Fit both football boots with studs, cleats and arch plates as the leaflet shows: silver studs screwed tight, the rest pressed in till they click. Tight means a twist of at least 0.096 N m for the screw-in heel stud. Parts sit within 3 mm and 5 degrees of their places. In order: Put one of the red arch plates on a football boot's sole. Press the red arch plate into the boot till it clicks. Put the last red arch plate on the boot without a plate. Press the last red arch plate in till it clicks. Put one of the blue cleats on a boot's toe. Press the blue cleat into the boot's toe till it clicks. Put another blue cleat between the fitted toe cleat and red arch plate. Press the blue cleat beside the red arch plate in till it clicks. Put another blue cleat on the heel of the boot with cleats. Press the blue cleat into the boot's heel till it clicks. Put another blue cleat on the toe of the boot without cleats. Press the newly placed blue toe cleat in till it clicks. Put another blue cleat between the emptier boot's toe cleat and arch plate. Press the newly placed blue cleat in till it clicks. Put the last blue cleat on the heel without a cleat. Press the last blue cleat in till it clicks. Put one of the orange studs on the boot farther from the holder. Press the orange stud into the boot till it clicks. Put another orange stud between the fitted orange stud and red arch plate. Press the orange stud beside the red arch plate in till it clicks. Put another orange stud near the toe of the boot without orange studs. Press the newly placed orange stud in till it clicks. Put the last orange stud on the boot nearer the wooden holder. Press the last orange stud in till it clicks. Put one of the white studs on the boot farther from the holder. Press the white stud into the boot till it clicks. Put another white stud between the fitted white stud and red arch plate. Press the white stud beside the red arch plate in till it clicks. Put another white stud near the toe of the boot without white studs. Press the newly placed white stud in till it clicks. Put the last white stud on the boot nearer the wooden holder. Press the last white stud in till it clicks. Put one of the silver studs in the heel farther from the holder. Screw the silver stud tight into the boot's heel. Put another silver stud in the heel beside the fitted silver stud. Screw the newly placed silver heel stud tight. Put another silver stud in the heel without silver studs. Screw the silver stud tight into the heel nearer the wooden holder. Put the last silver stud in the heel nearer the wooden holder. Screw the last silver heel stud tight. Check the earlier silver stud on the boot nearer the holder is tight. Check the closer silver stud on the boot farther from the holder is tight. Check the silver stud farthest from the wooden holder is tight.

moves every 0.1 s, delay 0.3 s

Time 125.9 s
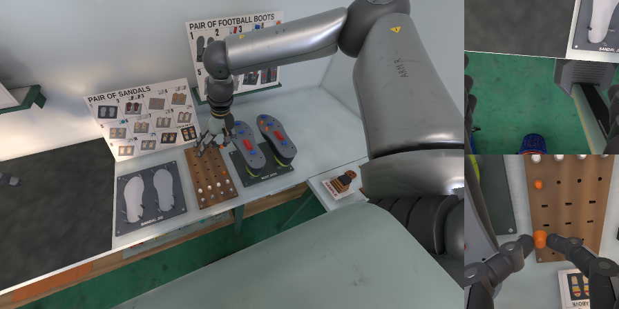C553 R494622355497600499406497465010t500484645i523587641m500512647r477589640e564526339 L367582288500600500594500535126t500576645i523426647m500426647r477426647e378494214 E479553

R531502538
R528506534
R520509524
R513512513e496504502
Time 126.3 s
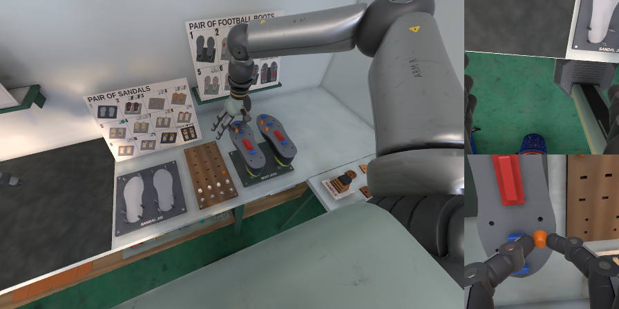C553 R506620372497600498406496465010t500484645i523582643m500512647r477587640e571526338 L366582288500600500594500535126t500576645i523426647m500426647r477426647e378494214 E479553

R506510506e496504502
R502504502i500499500r500498501e498503501
R501501499501500500500
hold
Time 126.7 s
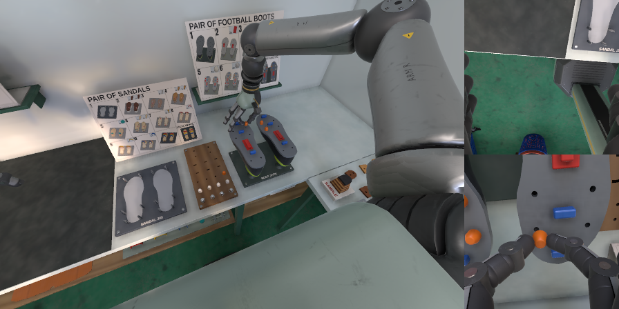C553 R517624385497600498406497465010t500484645i523580644m500512647r477584643e571528338 L367582287500600500594500535126t500576645i523426647m500426647r477426647e378494213 E479553

hold
hold
R500501499
R500504499
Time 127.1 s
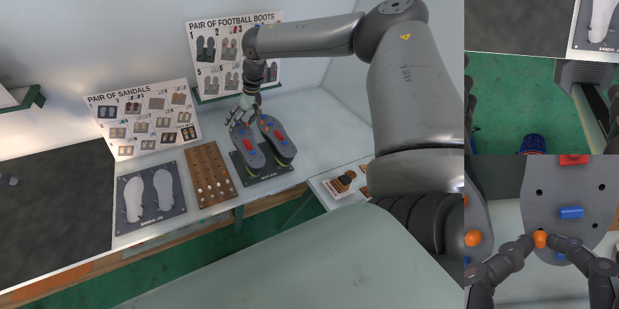C553 R518626386497600499406497465010t500484645i523579644m500512647r477582643e571529339 L367582287500600500594500535126t500576645i523426647m500426647r477426647e378494213 E479553

R501505499
R501505499
R501504499
R501503499
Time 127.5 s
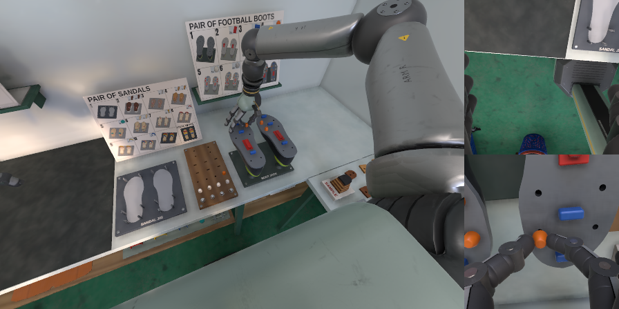C553 R518627386497600499406497465010t500484645i523579644m500512647r477582644e571530339 L367582288500600500594500535126t500576645i523426647m500426647r477426647e378494213 E479553

R501502499
Rr500499500
hold
Rr500499500
